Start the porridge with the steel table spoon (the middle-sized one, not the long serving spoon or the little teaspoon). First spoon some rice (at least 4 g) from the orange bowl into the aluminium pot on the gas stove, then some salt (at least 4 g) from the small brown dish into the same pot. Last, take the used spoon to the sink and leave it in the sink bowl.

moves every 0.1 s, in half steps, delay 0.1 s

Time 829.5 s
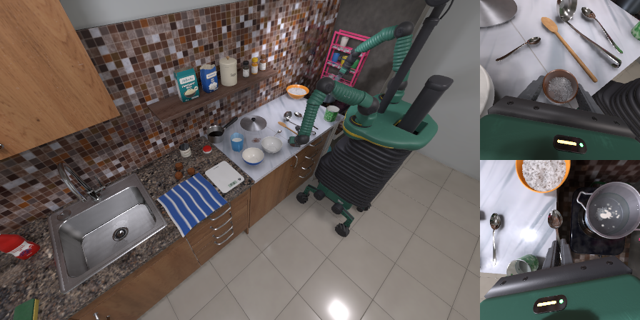C547 R694700659477596516557500582007e740587594 L595747531506571570600500492072e611628508

L504496500
hold
hold
hold
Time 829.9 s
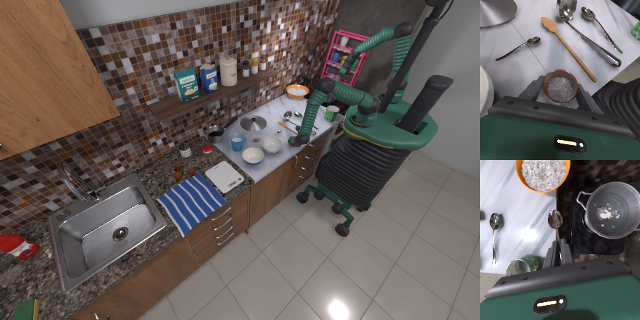C547 R694700659477596516557500582007e740587594 L595747531506571570600500492072e612628508

L502498501
L502500501500500500532
hold
hold
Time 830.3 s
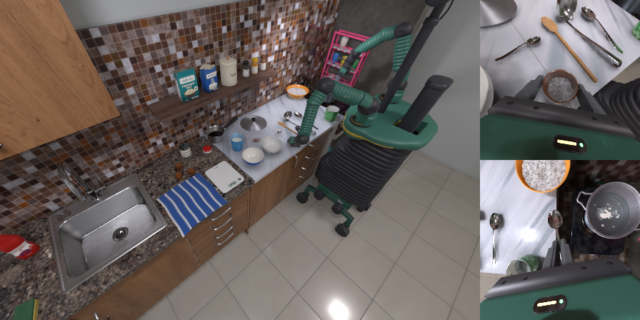C547 R694700659477596516557500582007e740587594 L595748531506571570600500492087e611628508

hold
hold
hold
L503496499
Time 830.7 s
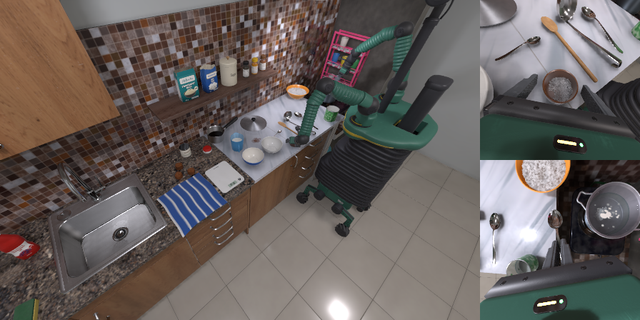C547 R694700659477596516557500582007e740587594 L595748531506571570600500492104e611628508

L504492497
L503486493
L503476488
L503462484
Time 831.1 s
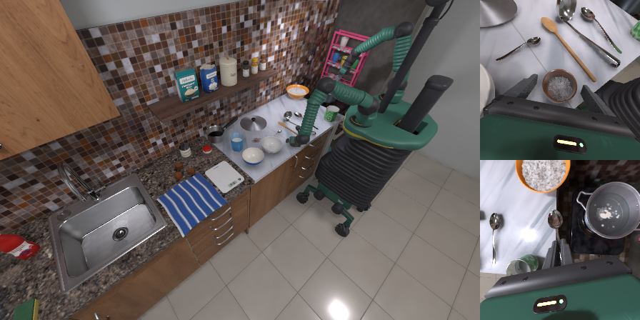C547 R694700659477596516557500582007e740587594 L595746530506571570600500492104e612627507

L503450484
L503440484
L503426486
L502412487
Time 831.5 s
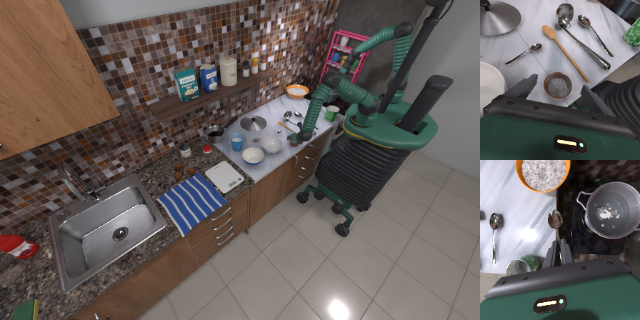C547 R694700659477596516557500582007e740587594 L595735526505571570600500492104e616620507

L503402488
L503400490
L502418492
L503444495
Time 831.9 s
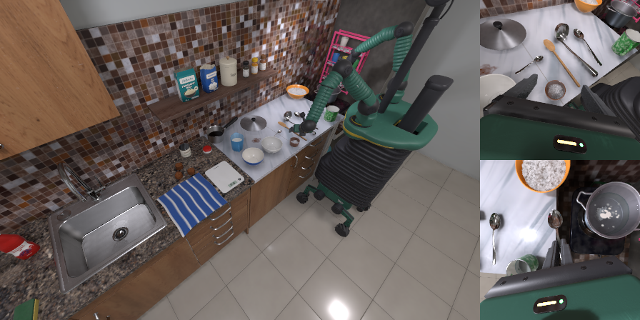C547 R694700659477596516557500582007e740587594 L595715524505571570600500492104e626606507

L503470499
hold
hold
L503498499
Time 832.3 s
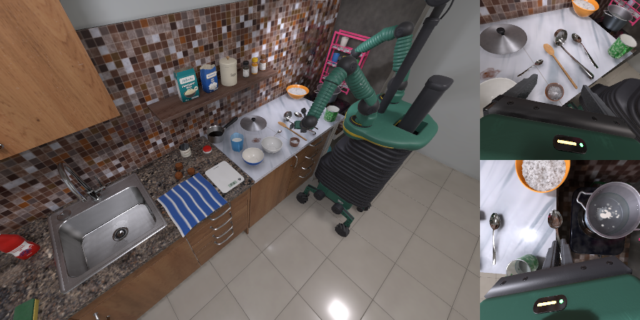C547 R694700659477596516557500582007e740587594 L595710524506571570600500492104e630602507

hold
B500506500
B499516500
B498528500
